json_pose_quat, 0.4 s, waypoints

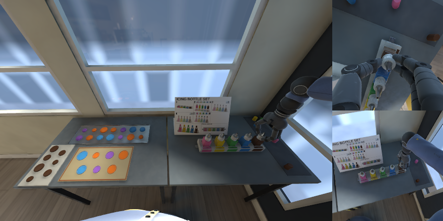R 707 -499 922, -1 -1 -100, -87 -50 1, 24, tips 0 -24 175, 15 21 177, -15 24 178. Base. Camera 138 11 1527, 73 17 -66, 23 -97 -1
{"arm": {"position": [0.707, -0.499, 0.922], "rotation": [0.006, 0.865, -0.501, -0.003], "gripper": 0.024, "thumb": [0.000, -0.024, 0.175], "index": [0.015, 0.021, 0.177], "middle": [-0.015, 0.024, 0.178]}, "base": [0.000, 0.000, 0.000]}

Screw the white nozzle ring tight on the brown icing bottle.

{"arm": {"position": [0.706, -0.501, 0.922], "rotation": [0.006, 0.607, -0.794, 0.000], "gripper": 0.009, "thumb": [0.000, 0.003, 0.163], "index": [0.015, 0.000, 0.169], "middle": [-0.015, 0.000, 0.169]}}
